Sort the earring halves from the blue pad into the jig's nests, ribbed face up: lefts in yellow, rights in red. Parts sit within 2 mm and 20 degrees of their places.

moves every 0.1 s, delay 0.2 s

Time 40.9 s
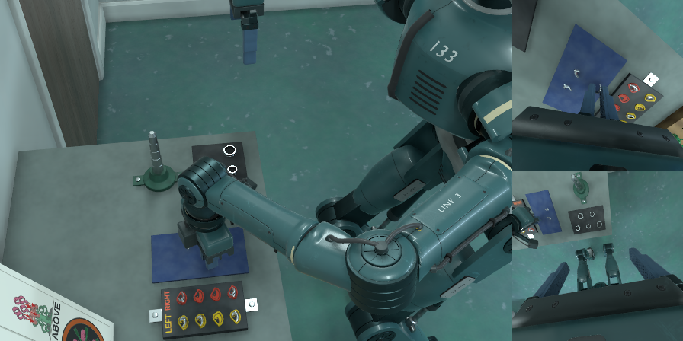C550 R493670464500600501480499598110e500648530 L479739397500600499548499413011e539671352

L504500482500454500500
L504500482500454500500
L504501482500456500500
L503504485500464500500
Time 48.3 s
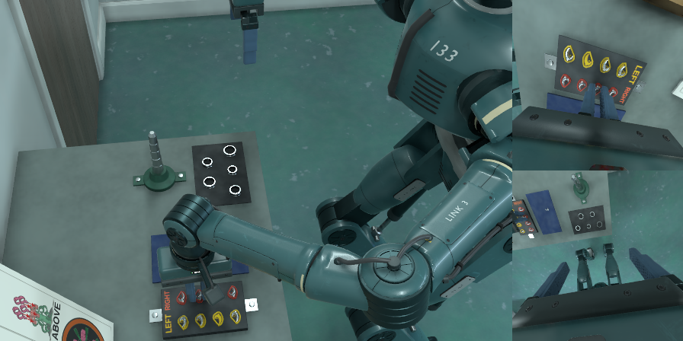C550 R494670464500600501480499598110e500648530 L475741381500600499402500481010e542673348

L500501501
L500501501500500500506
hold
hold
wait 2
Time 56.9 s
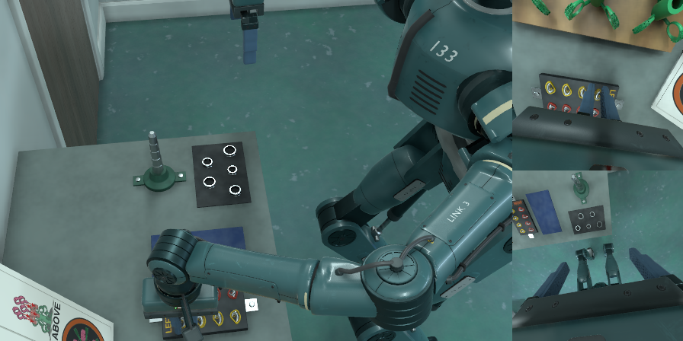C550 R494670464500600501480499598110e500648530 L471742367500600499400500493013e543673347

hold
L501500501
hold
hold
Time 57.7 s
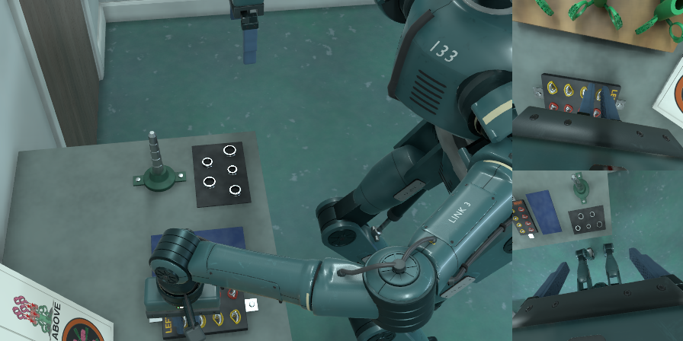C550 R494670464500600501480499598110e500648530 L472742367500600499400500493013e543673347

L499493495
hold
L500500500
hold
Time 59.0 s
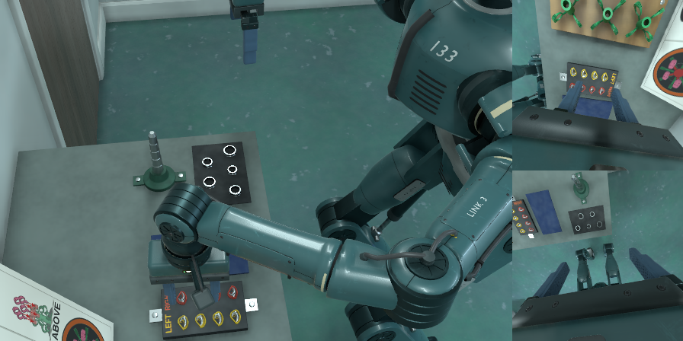C550 R494670464500600501480499598110e500648530 L476718369500600498400499493058e547663344

L500500500
hold
L500500500
hold
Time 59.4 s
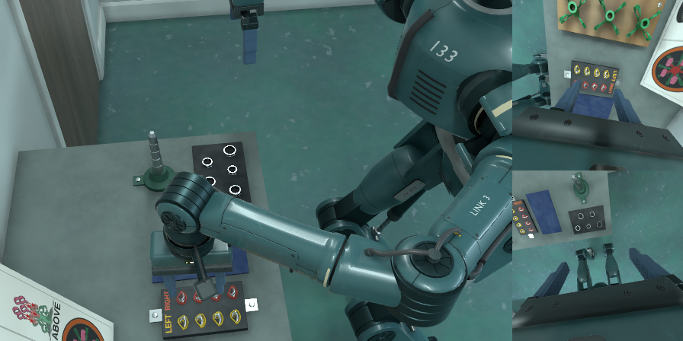C550 R494670464500600501480499598110e500648530 L477715369500600499400500493060e548662343

hold
hold
hold
hold
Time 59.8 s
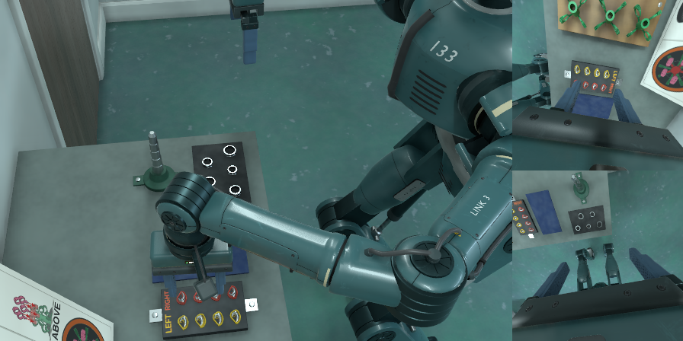C550 R494670464500600501480499598110e500648530 L477715369500600499400500493060e548662343

hold
hold
hold
hold
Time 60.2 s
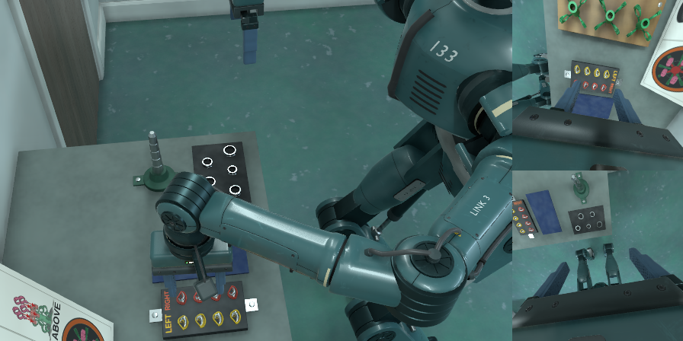C550 R494670464500600501480499598110e500648530 L477715369500600499400500493060e548662343

done
